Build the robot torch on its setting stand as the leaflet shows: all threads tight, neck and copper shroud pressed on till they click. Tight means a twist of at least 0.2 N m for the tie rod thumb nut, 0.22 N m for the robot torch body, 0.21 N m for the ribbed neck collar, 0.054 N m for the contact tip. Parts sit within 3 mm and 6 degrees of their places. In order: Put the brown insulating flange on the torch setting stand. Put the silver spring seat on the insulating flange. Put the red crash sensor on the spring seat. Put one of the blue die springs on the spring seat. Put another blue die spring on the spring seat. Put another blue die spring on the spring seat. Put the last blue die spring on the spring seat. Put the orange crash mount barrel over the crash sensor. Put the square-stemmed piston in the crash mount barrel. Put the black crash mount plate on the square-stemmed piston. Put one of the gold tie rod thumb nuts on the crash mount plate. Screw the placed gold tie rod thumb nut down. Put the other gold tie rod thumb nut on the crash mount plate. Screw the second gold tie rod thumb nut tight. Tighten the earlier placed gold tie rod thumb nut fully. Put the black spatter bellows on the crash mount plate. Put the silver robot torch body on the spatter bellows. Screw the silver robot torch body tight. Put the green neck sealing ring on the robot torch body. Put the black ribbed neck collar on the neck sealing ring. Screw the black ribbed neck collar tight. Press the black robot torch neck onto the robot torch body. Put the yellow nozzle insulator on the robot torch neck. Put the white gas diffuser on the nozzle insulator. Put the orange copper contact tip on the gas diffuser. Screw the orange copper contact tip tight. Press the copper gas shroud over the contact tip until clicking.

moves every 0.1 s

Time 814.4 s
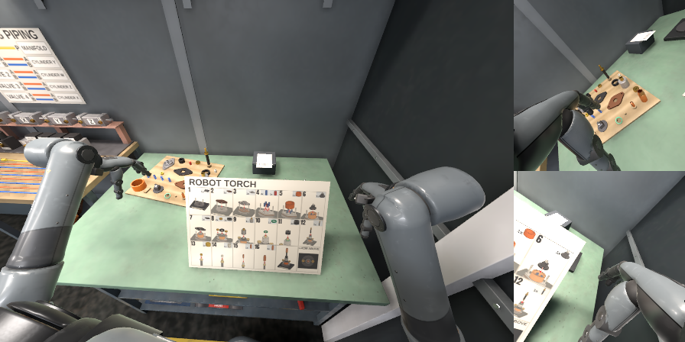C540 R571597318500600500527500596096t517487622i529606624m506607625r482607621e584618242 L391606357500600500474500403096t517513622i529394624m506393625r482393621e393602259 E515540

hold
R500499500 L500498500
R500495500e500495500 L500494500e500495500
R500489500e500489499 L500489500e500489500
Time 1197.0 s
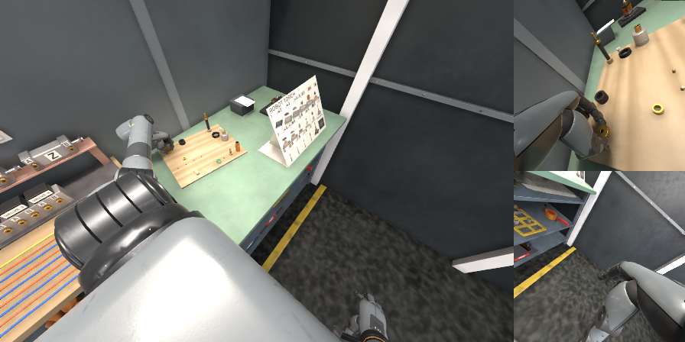C551 R577677244500600500564500577096t517487622i529606623m506607625r482607621e521603151 L385657410499600500473500404008t515471623i525438625m506456568r487460560e420594312 E540552

hold
Lt504485496m500500497r500499498
hold
R500498500 L500498500
R500492500e500492500 L500492500m500499498r500499498e501492501
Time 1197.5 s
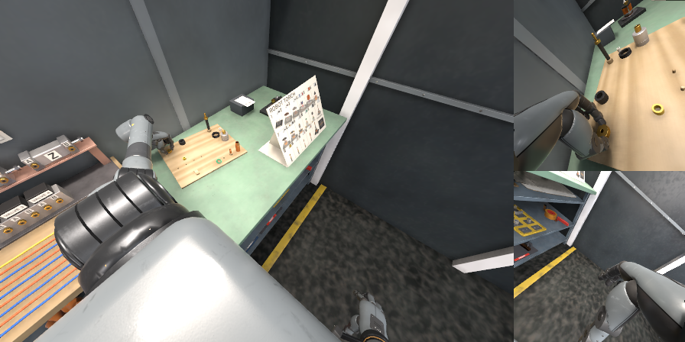C551 R577677244500600500564500577096t517487622i529606623m506607625r482607621e521603151 L385657410499600500473500404008t516471623i525438625m506456565r487459558e420594312 E540552

R500484500e500483500 L500484500e501483501
R500478500e500478500 L501477500e500478500
R500474499e500477499 L501473499e499479498
R500474499e500477498 L500473499e499479499
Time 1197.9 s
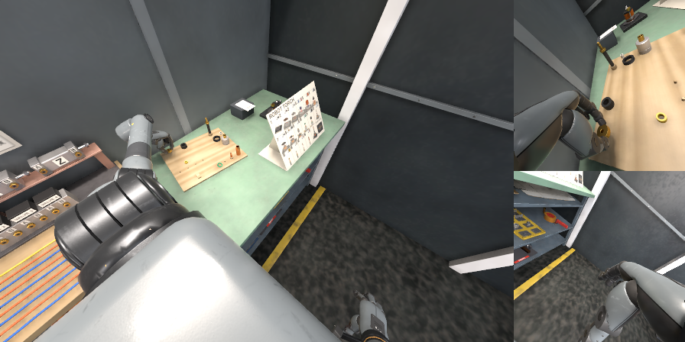C551 R577676244500600500564500577096t517487622i529606623m506607625r482607621e521602150 L385656410499600500473500404008t516471623i525438625m506455564r487458556e420595311 E540552

R500478500e500479500 L500477499e500478500
R500479500e500479500 L500479500e500478501
R501480500e500480500 L500480500e500478501
R501485500e500481502 L500484500t505484496r500499500e501478502
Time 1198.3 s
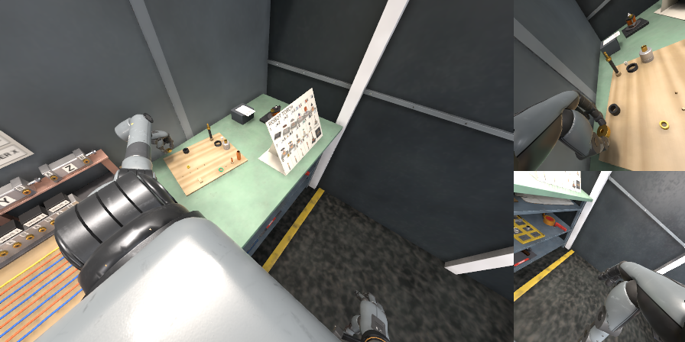C551 R577676244500600500564500577096t517487622i529606623m506607625r482607621e521602150 L385656410499600500473500404008t516471623i525438625m506455563r487458556e420595311 E540552

R500492500e500488502 L501492500e501485503
R500498500 Le501495502
L500500500
hold
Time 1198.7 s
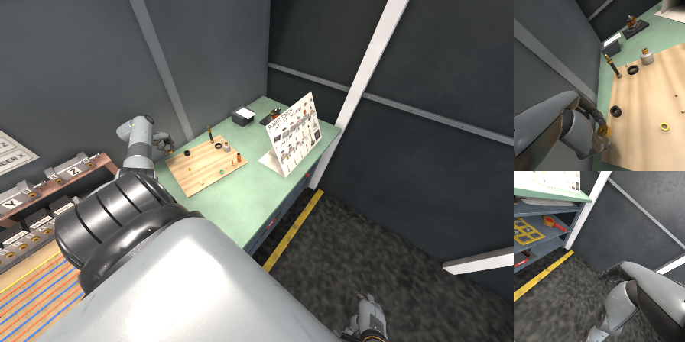C551 R577678244500600500564500577096t517487622i529606623m506607625r482607621e521603151 L385658410499600500473500404008t517471623i525438625m506455563r486457556e420595312 E540552

hold
hold
Le493498497
Le485494493
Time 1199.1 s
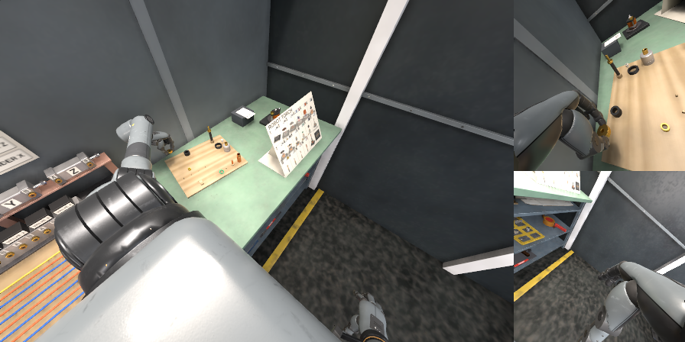C551 R577677244500600500564500577096t517487622i529606623m506607625r482607621e521603151 L385657410499600500473500404008t517471623i525438625m506455563r486457556e419594311 E540552

L499499500e482490492
Le483487494
Le484485495
Le485484496
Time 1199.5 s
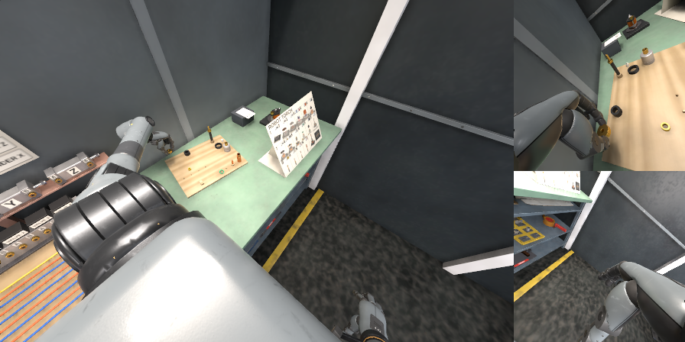C551 R577677244500600500564500577096t517487622i529606623m506607625r482607621e521603151 L385657410499600500473500404008t517471623i525438625m506455563r486457556e412589309 E540552

Le487484498
hold
hold
hold
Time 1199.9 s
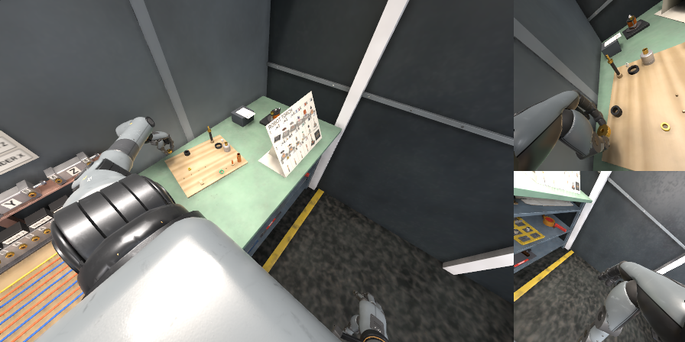C551 R577677244500600500564500577096t517487622i529606623m506607625r482607621e521603151 L385657410499600500473500404008t517471623i525438625m506455563r486457556e409585308 E540552

L509494494500510499500
L519490488500522500500e491495492
L525489483500530500500
L529490480500535500500
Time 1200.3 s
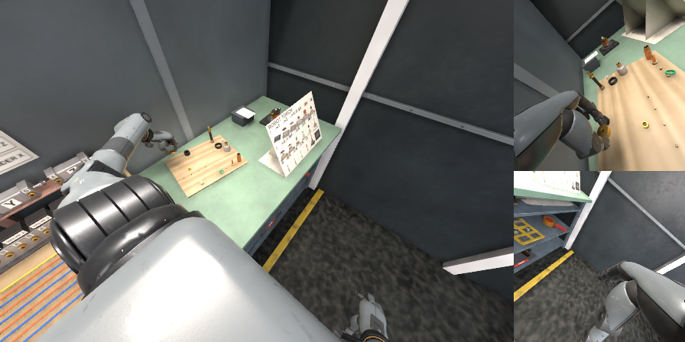C551 R577677244500600500564500577096t517487622i529606623m506607625r482607621e521603151 L394654404499600501442500419008t517471623i525438625m506455563r486457556e406583306 E540552

L532491479500537499500
L533493479499538499500
L532493479499539499500
L532493479500539499500
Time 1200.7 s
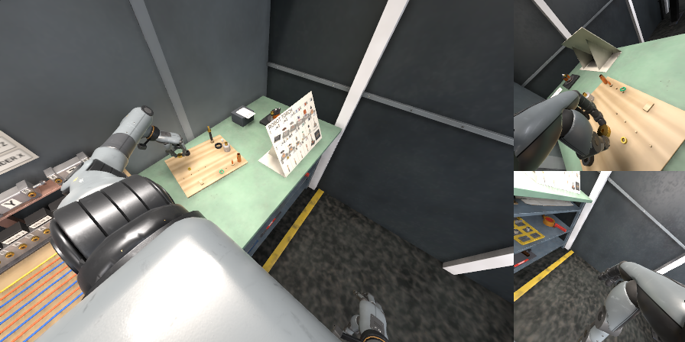C551 R577677244500600500564500577096t517487622i529606623m506607625r482607621e521603151 L408651395500600501407501463008t517471623i525438625m506455563r486457556e406583306 E540552

L532493479500538500500
L532494479499537500500
L530495480499536499500e504496508
L528495482499533499500
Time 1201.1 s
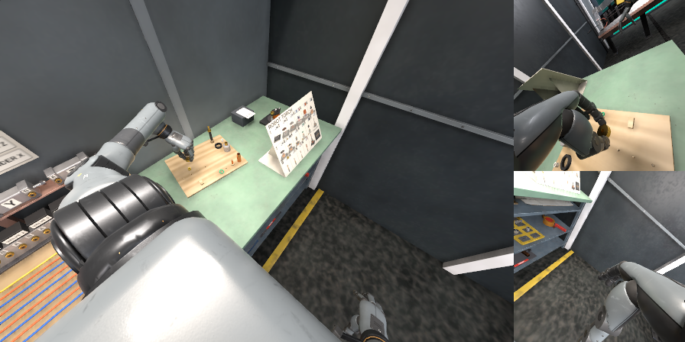C551 R577677244500600500564500577096t517487622i529606623m506607625r482607621e521603151 L421648386501600502401501517008t517471623i525438625m506455563r486457556e407582308 E540552

L521496486499525500500
L515497490499517500500
L508498494499509500500
L502499498500503500500
